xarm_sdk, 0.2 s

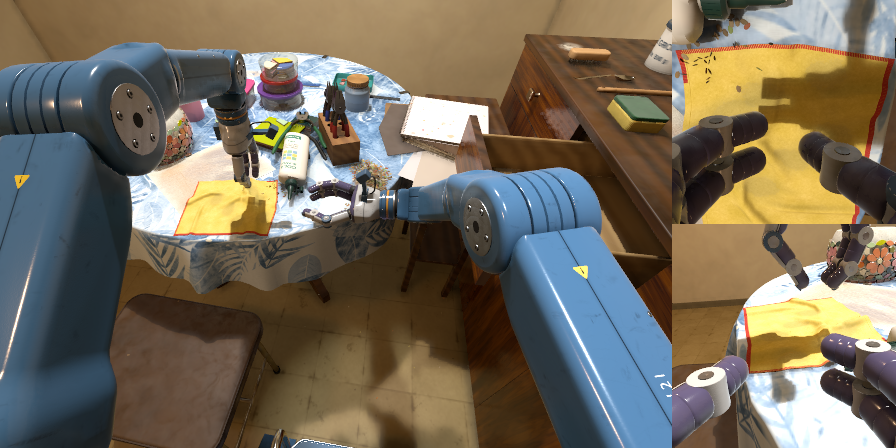R 636 137 838, 3 99 -14, 100 -3 -1, 42, tips 0 -30 145, 12 29 147, -12 29 147. L 680 294 854, 0 1 -100, -99 -14 -1, 18, tips 0 17 144, 12 -17 145, -12 -18 145. Head 9 47. Camera 154 12 1320, 66 10 -74, 15 -99 0
right.set_servo_cartesian([635.6, 136.8, 838.1, -177.7, -81.8, 85.8])
right.set_gripper_position(284)
right.move_thumb(0.0, -29.9, 145.3)
right.move_index(11.5, 29.4, 146.7)
right.move_middle(-11.5, 29.4, 146.7)
left.set_servo_cartesian([680.4, 293.9, 854.1, -179.7, 0.4, -81.9])
left.set_gripper_position(120)
left.move_thumb(0.0, 17.3, 143.8)
left.move_index(11.5, -17.4, 145.4)
left.move_middle(-11.5, -18.0, 145.3)
head.move(8.6, 47.0)

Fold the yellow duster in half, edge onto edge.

right.set_servo_cartesian([635.4, 137.4, 838.2, -178.5, -81.8, 86.9])
right.set_gripper_position(281)
right.move_thumb(0.0, -30.1, 145.8)
right.move_index(11.5, 29.5, 146.8)
right.move_middle(-11.5, 29.5, 146.8)
left.set_servo_cartesian([680.6, 293.9, 853.7, -179.7, 0.4, -82.1])
left.set_gripper_position(154)
left.move_thumb(0.0, 21.2, 145.2)
left.move_index(11.5, -20.0, 146.2)
left.move_middle(-11.5, -19.9, 146.3)
head.move(8.5, 47.0)
